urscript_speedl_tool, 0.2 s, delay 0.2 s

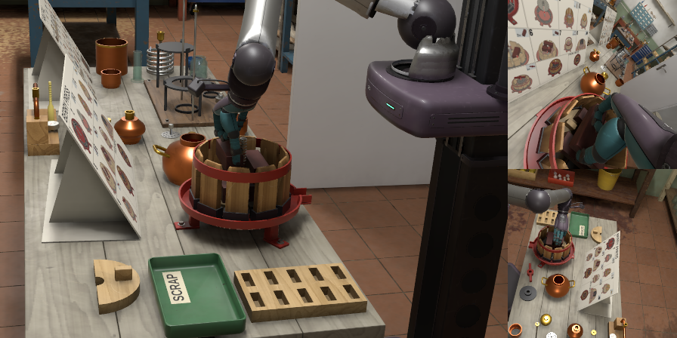R -17 628 1574, 7 100 1, -36 2 93, 56, tips 14 -1 124, 19 32 78, 2 107 126, -13 114 119, -29 107 101. Base. Camera 799, 2 39 92, 100 -6 0

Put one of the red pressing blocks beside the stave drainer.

speedl(in_tool([-0.006, 0.000, -0.075, 0.00, 0.00, 0.00]), a=5)
rq_move(146)
set_thumb([0.000, 0.000, 0.000])
set_index([0.000, 0.000, 0.000])
set_middle([0.000, 0.000, 0.000])
set_ring([0.000, 0.000, 0.000])
set_little([0.000, 0.000, 0.000])
set_base([0.000, 0.000, 0.00])
